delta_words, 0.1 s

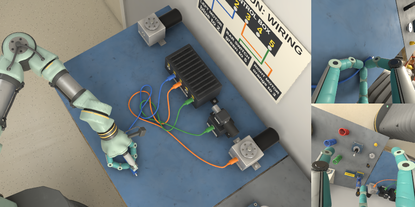R 91 973 -95, 0 100 0, -39 0 92, 142, tips 0 -82 147, 71 41 147, -71 41 147. L -78 1249 284, 39 79 -47, 51 -61 -60, 7, tips 0 14 131, 8 -4 133, -10 -5 132. Base. Camera 1256, 0 93 37, 100 0 0

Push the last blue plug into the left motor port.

R right 0 L up 12 away 2 ccw 1 close 7t500495498i494502495m508504495 B500500500
